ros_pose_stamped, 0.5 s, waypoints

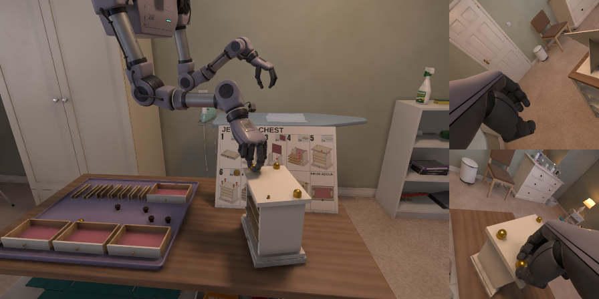R 512 -280 1027, 0 0 -100, 77 -63 0, 10, tips 13 33 124, 21 58 125, 5 59 125, -12 43 55, -28 40 51. L 447 300 1191, 11 6 -99, -99 8 -10, 25, tips 15 -27 124, 22 -67 125, 5 -66 125, -13 -67 122, -32 -68 110. Base. Camera 646 -952 1329, -30 89 -35, 95 31 -2
right_pose: {position: {x: 0.5122, y: -0.2805, z: 1.0269}, orientation: {x: 0.903, y: 0.429, z: 0.000, w: 0.002}}
right_gripper: {position: 0.0102}
right_thumb: {thumb_x: 0.0127, thumb_y: 0.0332, thumb_z: 0.1239}
right_index: {index_x: 0.0214, index_y: 0.0577, index_z: 0.1253}
right_middle: {middle_x: 0.0050, middle_y: 0.0591, middle_z: 0.1250}
right_ring: {ring_x: -0.0118, ring_y: 0.0426, ring_z: 0.0553}
right_little: {little_x: -0.0277, little_y: 0.0401, little_z: 0.0509}
left_pose: {position: {x: 0.4471, y: 0.2996, z: 1.1911}, orientation: {x: -0.679, y: 0.732, z: -0.012, w: 0.061}}
left_gripper: {position: 0.0247}
left_thumb: {thumb_x: 0.0154, thumb_y: -0.0269, thumb_z: 0.1242}
left_index: {index_x: 0.0222, index_y: -0.0668, index_z: 0.1252}
left_middle: {middle_x: 0.0050, middle_y: -0.0664, middle_z: 0.1252}
left_ring: {ring_x: -0.0125, ring_y: -0.0666, ring_z: 0.1219}
left_little: {little_x: -0.0324, little_y: -0.0677, little_z: 0.1097}
base: {forward: 0.0000, left: 0.0000, turn_left: 0.000}

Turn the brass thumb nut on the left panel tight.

right_pose: {position: {x: 0.5119, y: -0.2818, z: 1.0269}, orientation: {x: 0.954, y: 0.299, z: -0.001, w: 0.001}}
right_gripper: {position: 0.0000}
right_thumb: {thumb_x: 0.0206, thumb_y: 0.0594, thumb_z: 0.1138}
right_index: {index_x: 0.0205, index_y: 0.0442, index_z: 0.1198}
right_middle: {middle_x: 0.0050, middle_y: 0.0468, middle_z: 0.1185}
right_ring: {ring_x: -0.0115, ring_y: 0.0418, ring_z: 0.0557}
right_little: {little_x: -0.0275, little_y: 0.0402, little_z: 0.0509}
left_pose: {position: {x: 0.4469, y: 0.2992, z: 1.1910}, orientation: {x: -0.679, y: 0.732, z: -0.012, w: 0.061}}
left_gripper: {position: 0.0248}
left_thumb: {thumb_x: 0.0153, thumb_y: -0.0270, thumb_z: 0.1242}
left_index: {index_x: 0.0224, index_y: -0.0671, index_z: 0.1258}
left_middle: {middle_x: 0.0050, middle_y: -0.0662, middle_z: 0.1249}
left_ring: {ring_x: -0.0128, ring_y: -0.0666, ring_z: 0.1219}
left_little: {little_x: -0.0324, little_y: -0.0678, little_z: 0.1097}
base: {forward: 0.0002, left: 0.0000, turn_left: 0.000}
